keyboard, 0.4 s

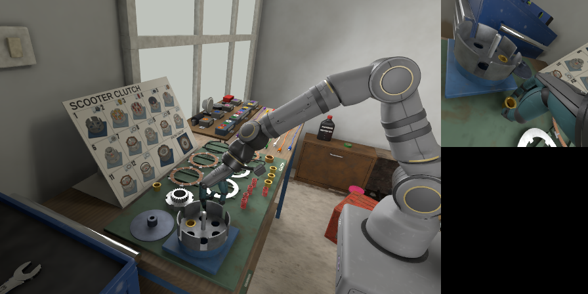R 10 432 504, 2 98 -17, -97 -2 -25, 10, tips 13 22 104, 13 54 105, 6 36 63. Base. Camera 1279, 3 45 89, 100 -7 0

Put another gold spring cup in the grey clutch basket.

> r1 w1 x10 thumb 0 7 -2 index 1 -6 -3 middle 0 0 -2
